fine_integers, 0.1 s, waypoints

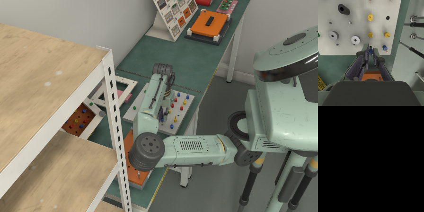R 521 -226 48, 0 0 -100, -94 33 0, 11. Base. Camera 451 755 1094, 6 -71 -71, -100 -8 0
52070,-22590,4751,18138,-25599,14,1052,0,0,0

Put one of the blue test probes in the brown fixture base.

52428,-22058,8852,18249,-25514,-14,0,24,-26,0
